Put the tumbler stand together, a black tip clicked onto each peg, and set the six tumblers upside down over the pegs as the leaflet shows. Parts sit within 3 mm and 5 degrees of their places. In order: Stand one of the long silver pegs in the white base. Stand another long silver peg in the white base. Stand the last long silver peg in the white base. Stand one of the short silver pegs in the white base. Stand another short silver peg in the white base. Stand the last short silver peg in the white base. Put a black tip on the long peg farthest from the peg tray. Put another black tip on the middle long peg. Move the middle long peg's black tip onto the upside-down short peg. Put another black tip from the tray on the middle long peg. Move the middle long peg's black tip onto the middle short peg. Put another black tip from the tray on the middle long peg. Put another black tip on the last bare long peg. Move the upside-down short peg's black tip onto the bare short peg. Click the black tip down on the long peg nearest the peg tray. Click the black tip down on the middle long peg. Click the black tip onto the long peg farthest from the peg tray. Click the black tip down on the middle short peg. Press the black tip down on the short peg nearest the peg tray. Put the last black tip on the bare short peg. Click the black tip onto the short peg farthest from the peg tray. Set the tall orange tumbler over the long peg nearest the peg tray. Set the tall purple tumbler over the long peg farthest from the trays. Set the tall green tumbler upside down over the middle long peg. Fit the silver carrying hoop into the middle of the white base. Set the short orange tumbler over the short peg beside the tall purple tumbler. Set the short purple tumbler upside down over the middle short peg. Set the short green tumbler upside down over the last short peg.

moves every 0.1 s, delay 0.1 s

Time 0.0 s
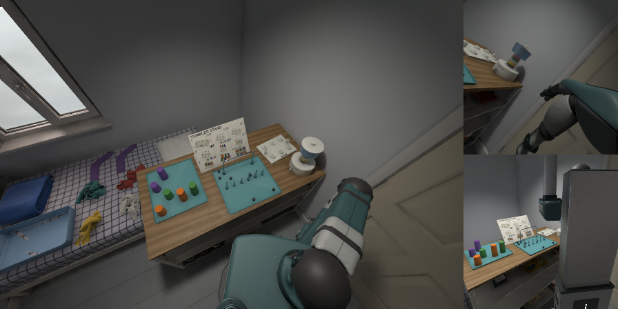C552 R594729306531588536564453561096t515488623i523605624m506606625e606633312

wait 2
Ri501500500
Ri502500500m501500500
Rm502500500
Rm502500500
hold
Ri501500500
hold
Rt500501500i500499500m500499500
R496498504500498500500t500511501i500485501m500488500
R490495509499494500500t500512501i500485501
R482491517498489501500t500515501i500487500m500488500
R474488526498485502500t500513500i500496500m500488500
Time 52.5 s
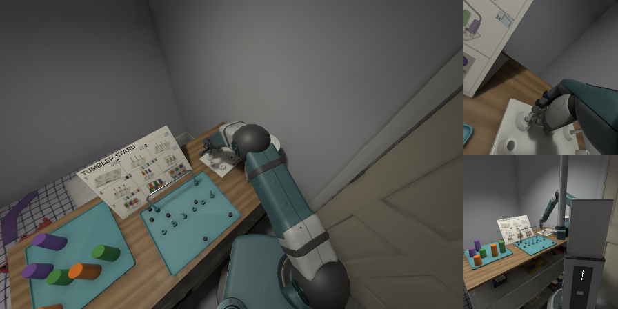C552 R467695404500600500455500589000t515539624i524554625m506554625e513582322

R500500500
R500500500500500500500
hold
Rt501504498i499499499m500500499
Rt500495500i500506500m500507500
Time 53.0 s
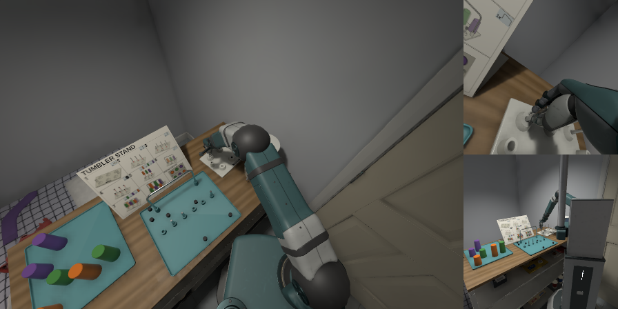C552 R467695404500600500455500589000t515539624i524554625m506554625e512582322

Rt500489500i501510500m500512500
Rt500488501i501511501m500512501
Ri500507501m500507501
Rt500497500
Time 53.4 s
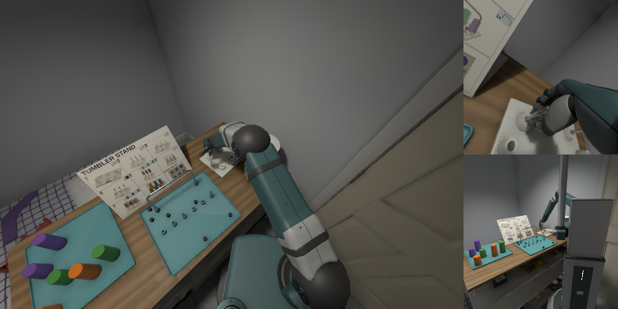C552 R467695404500600500455500589018t515530624i525563625m506564625e512582322

hold
R500498499
R500490499
R500481500
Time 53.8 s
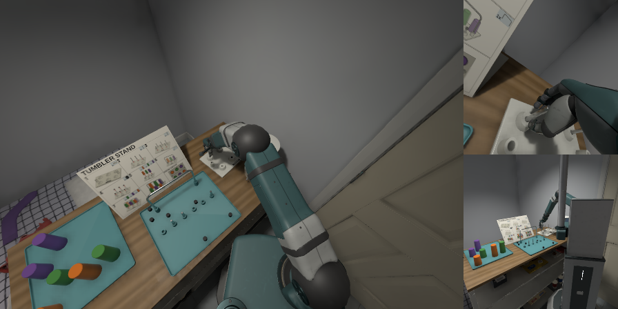C552 R467695404500600500455500589024t515528624i524566626m506567626e512582322

R500474500
R500471498
R499471490500499500500
R498472479500498500500
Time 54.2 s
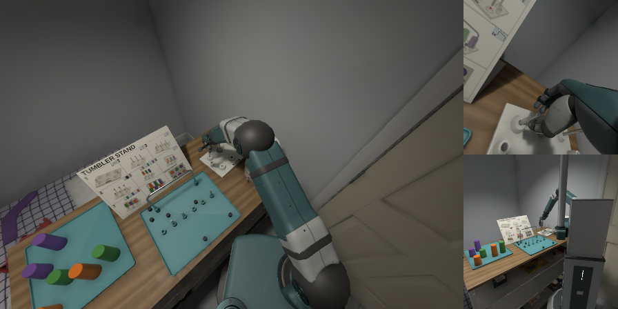C552 R467683403500600500454500589024t515528624i524566626m506567626e514572318

R497475465500496500500
R495479455499495500500
R495482449499495500500
R495485448499495500500
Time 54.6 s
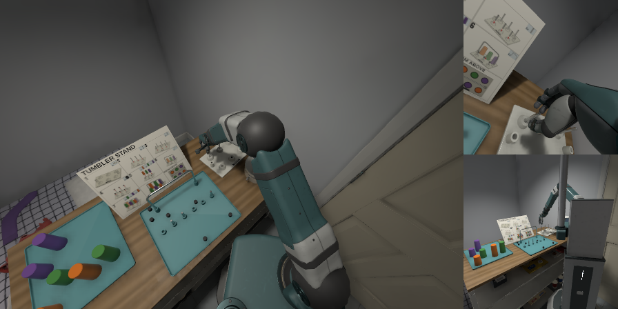C552 R465674390500600501450499587024t515528624i524566626m506567626e515561310

R496487447499494500500
R495489447499493499500
R492494447499492499500
R488501447499492500500
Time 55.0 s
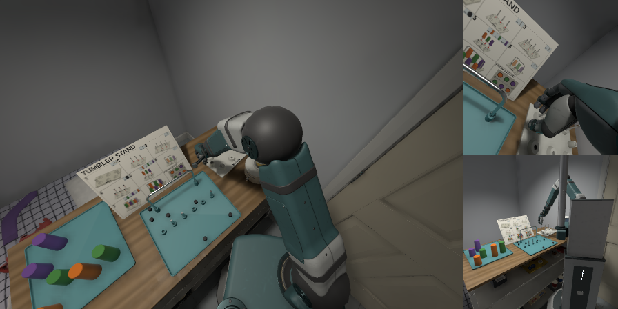C552 R464668368500600501443499582024t515528624i524566626m506567626e517550298

R483510450499491500500
R478517453499490500500
R474522456499490500500
R473525458499490500500
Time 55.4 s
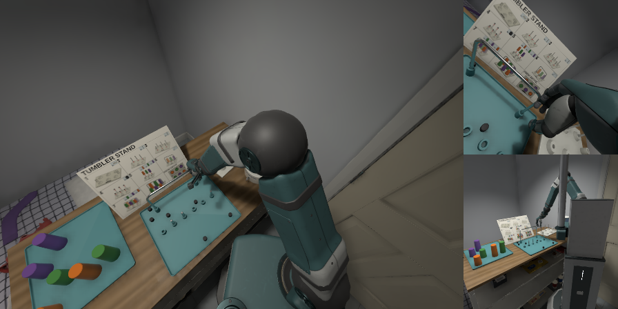C552 R457672345500600501431500573024t515528624i524566626m506567626e511547290

R475527458499490500500
R476527457500490500500
R480526457500490501500
R483524460500491501500
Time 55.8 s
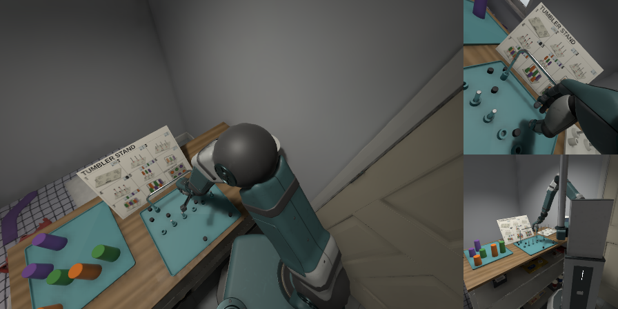C552 R447684328500600500421500562024t515528624i524566626m506567626e501553288

R488518470500493500500
R492511480499496500500
R495506487499498500500
R497503492
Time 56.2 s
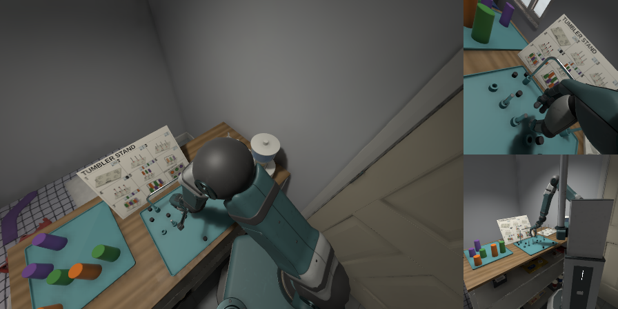C552 R443690317500600500416500555024t515528624i524566626m506567626e496556286

hold
hold
hold
hold
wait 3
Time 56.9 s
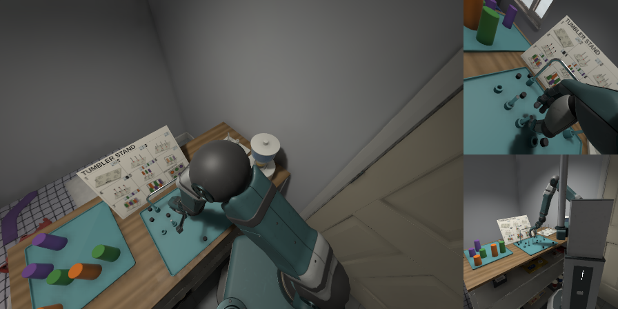C552 R442691315500600499416501554024t515528624i524566626m506567626e495556286

R500507499
R501514499501499500500
R501519500
R501521500
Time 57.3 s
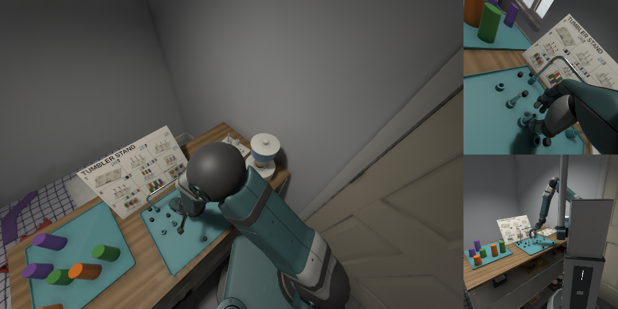C552 R442695315500600500415500553024t515528624i524566626m506567626e494558287

R501518500
R500512500
R500506500
R500504500
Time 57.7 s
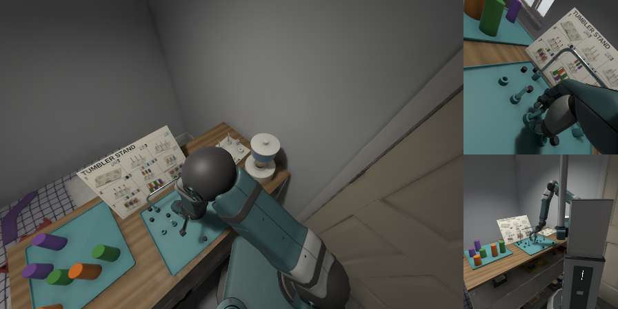C552 R442702315500600500415500553024t515528624i524566626m506567626e490564289

hold
hold
hold
Rt500504501i500494500m500494500
hold
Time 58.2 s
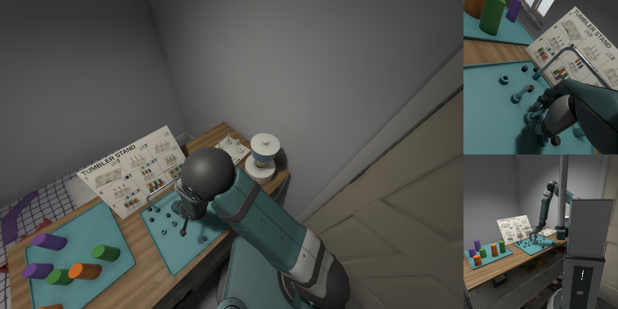C552 R442702315500600500415500553024t515528624i524566626m506567626e489565290

Rt500505500i500493499m500494499
Rt500506500i500493500m500494500
Rt500506500i500494500m500494500
Rt500505500i500495500
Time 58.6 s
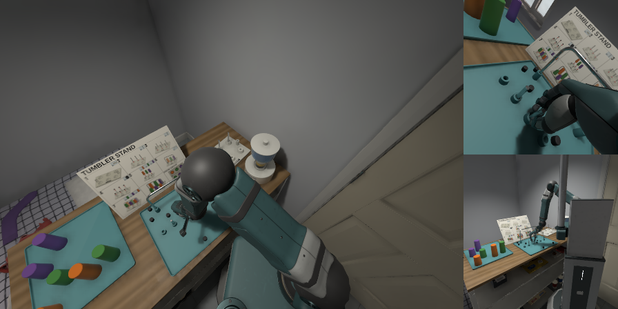C552 R442702315500600500415500553007t515535625i524557626m506558626e489565290

Rt500506500i500494500m500494500
Rt500504500m500494500
R501500500t500504498i499497498m500498498
Rt500508497i498497498m500497497
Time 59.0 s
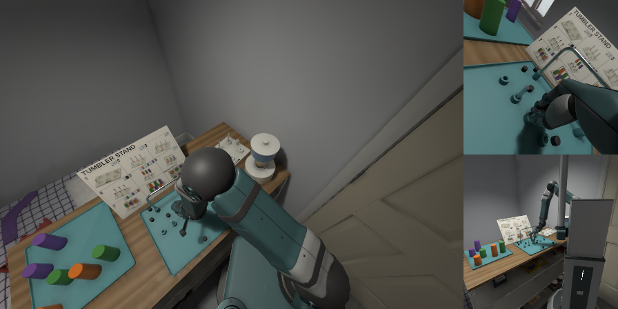C552 R442702315500600500415500553001t515537625i525553627m506554627e489565290

R500499500t501511495i498496497m500496496
R500492500t501509497i499496498m500496498
R501485501500501500500t500506498i499497499m500497499
R505480506500502500500i499497499
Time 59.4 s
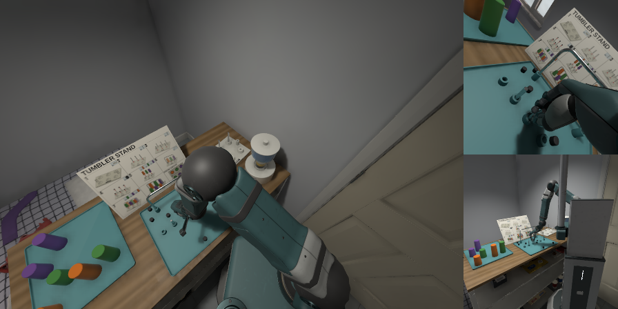C552 R442699315500600500416500554000t515539624i524554625m506555625e491563289

R510477515500504500500
R518476527500508500500
R526476537500511500500
R530479542500512500500
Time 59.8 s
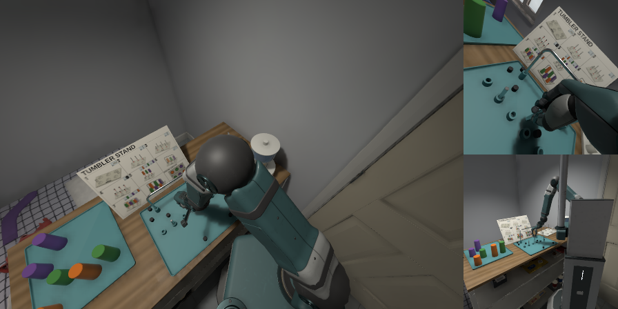C552 R449689326500600500422500562001t515539624i524554626m506555626e500555290

R533483543500512500500t501507498i499496499m500496498
R535489544500512499500t501509497i499495498m500495497
R536493545500512500500
R534493547500512500500t501510497i498494498
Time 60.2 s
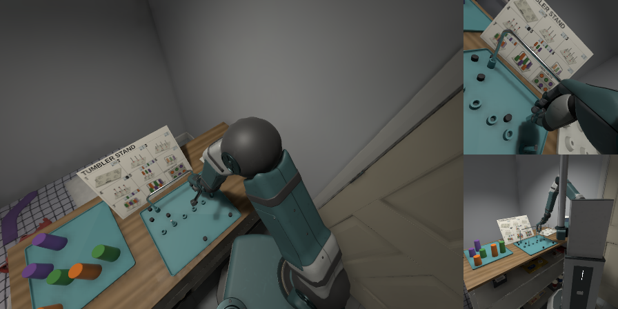C552 R461684341500600500432500574000t515539624i524553625m507555625e508552294

R532491549501512500500i498495498m499495498
R530494550501511500500
R529498551500511500500
R528504551500510499500
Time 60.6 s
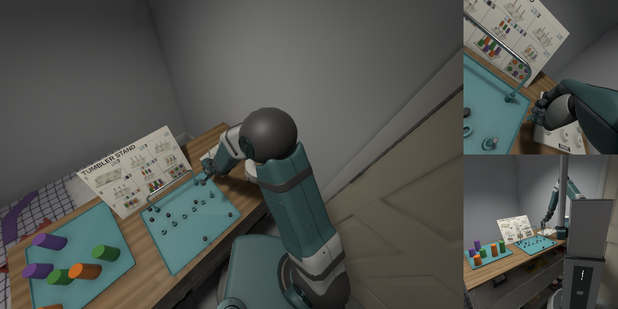C552 R475682364500600500448500585000t515540624i524554625m506555625e517554303

R527509550501509500500
R526513546501508500500
R523515540501507500500
R516516526500504500500
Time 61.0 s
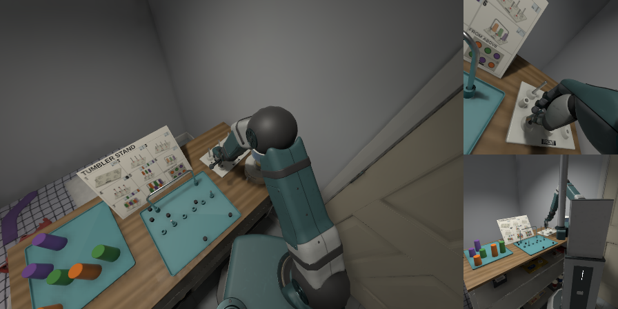C552 R484686381500600500458500591000t515540624i524554625m506555625e520559311

R508515512500502500500
R503511504t501507497i499495498
R501507501501500500500t500506498i499496499m500496498
hold
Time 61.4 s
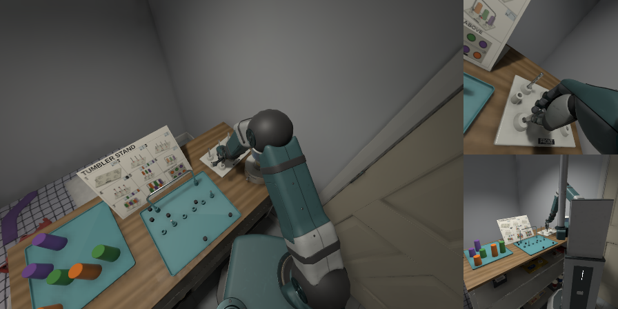C552 R487691386500600500461500592000t515539624i524553625m506555625e521565316

hold
hold
R500505500
R499510501
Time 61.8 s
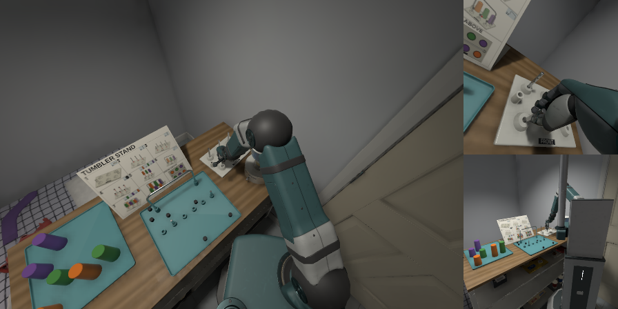C552 R487692386500600500460500592000t515539624i524553626m506555625e521566317

R499511501
R500509500
R501509499
R502510499
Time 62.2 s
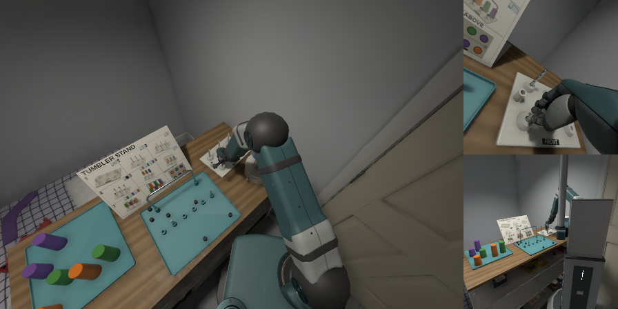C552 R486696387500600500460500592000t515539624i524553626m506555625e520569318

R501508499
R500505499
hold
R501501500
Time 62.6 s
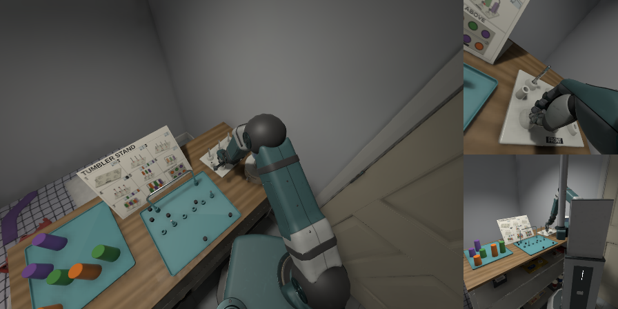C552 R487699386500600500460500592000t515539624i524553626m506555625e519571320

hold
hold
hold
Rt500502499i500500499m500500499
Rt500494500i501510501m500507500
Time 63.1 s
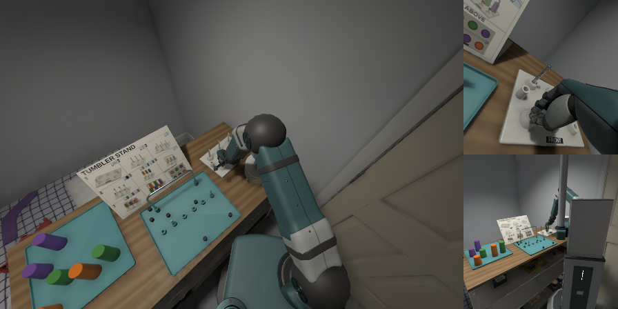C552 R487700386500600500461500592000t515539624i524553626m506555625e519571320

Rt500489500i500512500m500511500
R500500500t500489501m500510501
Ri499506499m500506500
Rt500497500
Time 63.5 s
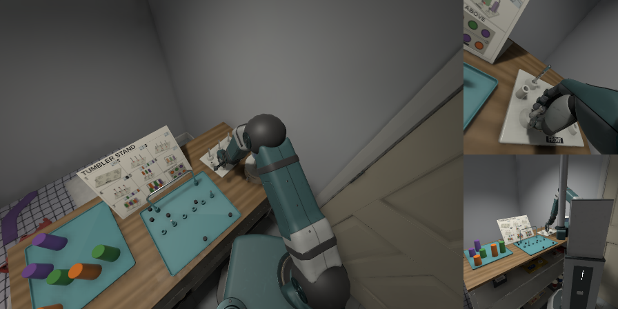C552 R487700386500600500460500592021t515529624i524565626m506565626e519571320

Ri500501500
R500498500
R500490500
R500480500
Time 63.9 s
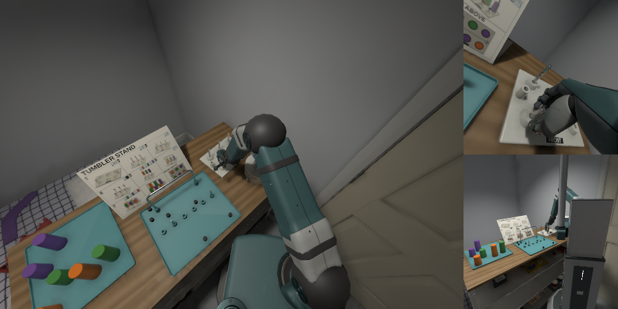C552 R487699386500600500460500592024t515527624i524566625m506566625e519571320

R501470499
R503463497
R509456494500501500500
R516452490500502500500
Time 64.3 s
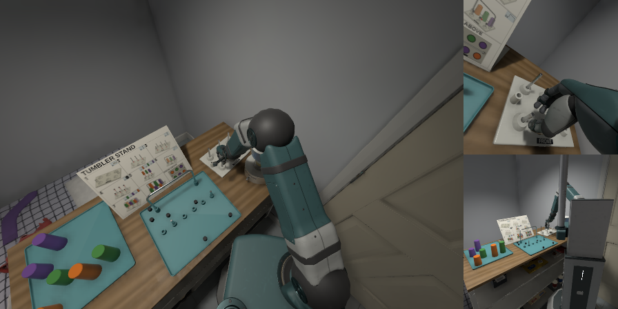C552 R488685385500600501461499592024t515527624i524566626m506567625e523559312

R522451486499503500500
R526454484499504500500
R529457482499504500500
R532459480499505500500
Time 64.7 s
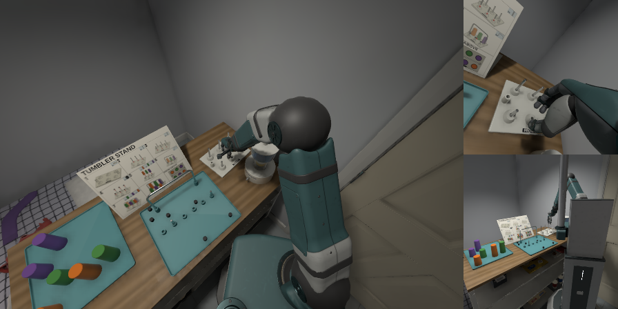C552 R496667381500600501465499594024t515527624i524566626m506567625e529547302

R534460479500506500500
R536462479500506500500
R539466479499507499500
R542470479499508499500
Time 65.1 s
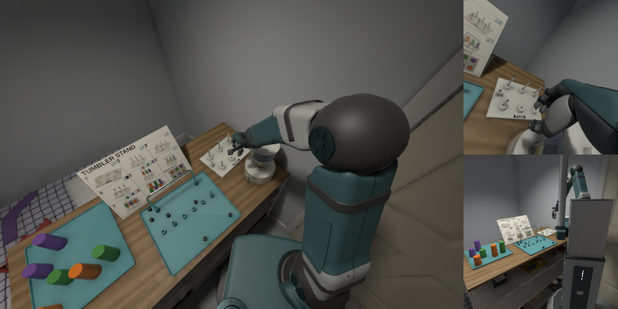C552 R509650372499600501472499596024t515527624i524566626m506567625e539536284

R547477478499509500500
R551485478499511500500
R554495480499512500500
R555502482499513499500
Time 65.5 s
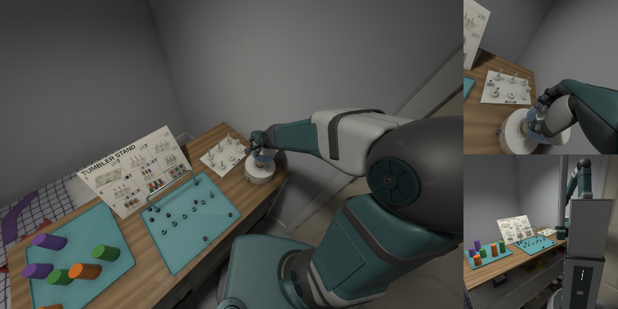C552 R527640362499600501486499599024t515527624i524566626m506567625e546531268

R556506483499514499500
R557508482500515499500
R555510482500515499500
R551511484500514499500
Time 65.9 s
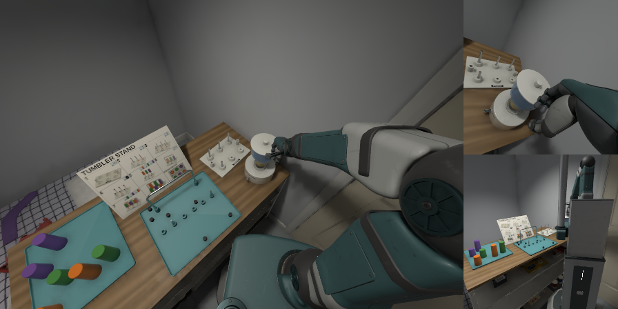C552 R549642354499600501506499600024t515527624i524566626m506567625e549530261

R540509488500511499500
R528506491499507499500
R518503494499504499500
R511502497500503500500
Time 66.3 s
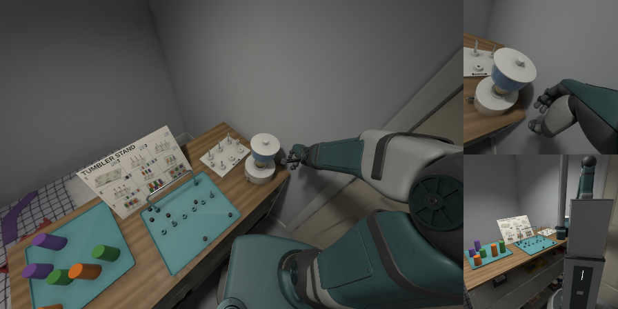C552 R565646349500600500522500598024t515527624i524566626m506567625e550529260

hold
hold
hold
hold
R501500500
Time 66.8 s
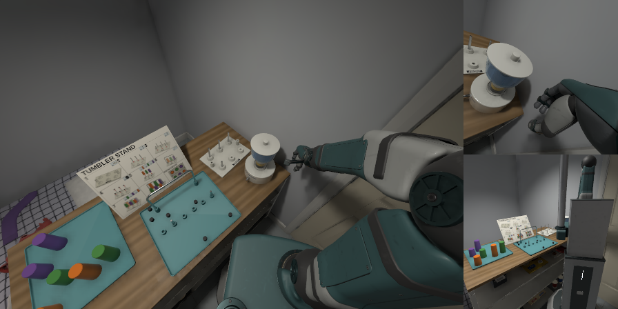C552 R567646348500600501524500597024t515527624i524566626m506567625e550530260

hold
hold
R501500501
hold
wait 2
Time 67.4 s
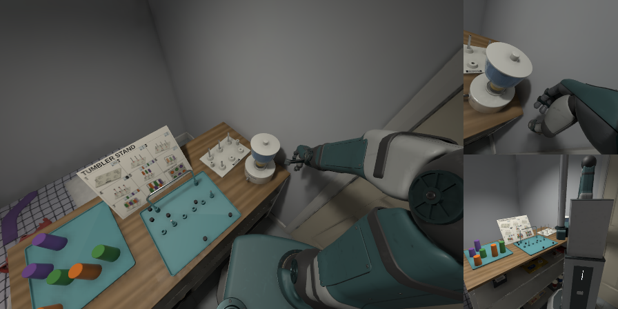C552 R568646349500600500524500597024t515527624i524566626m506567625e550530260

B499500501
B495500505
B486500513
B476500523
R499499497 B466499532
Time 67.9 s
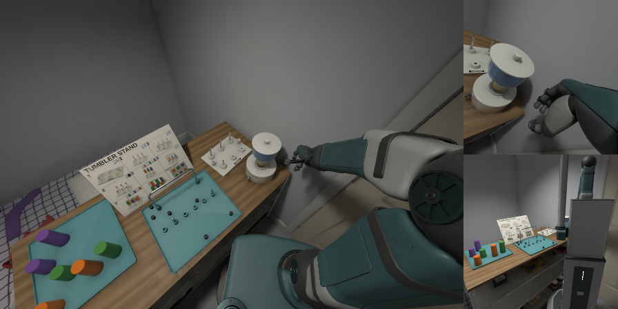C552 R568646348500600500524500597024t515527624i524566626m506567625e549530258

R499499498 B457499540
B449498546
B443497553
B438497559
